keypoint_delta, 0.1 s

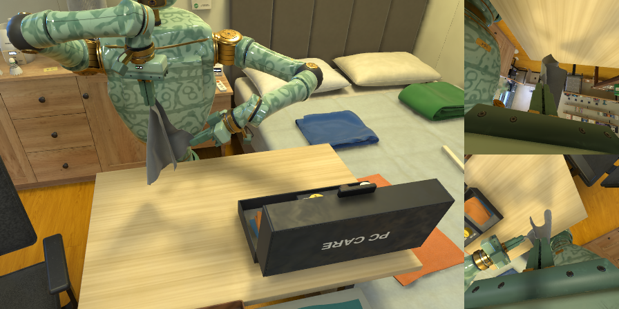R -215 436 829, 1 100 8, -99 0 14, 2. L -110 594 875, -83 55 9, -11 0 -99, 2. Base. Camera 811, 0 59 81, 100 0 0

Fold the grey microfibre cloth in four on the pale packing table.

R493507492497499499507499502 L504485499512517497510517489 B500500500
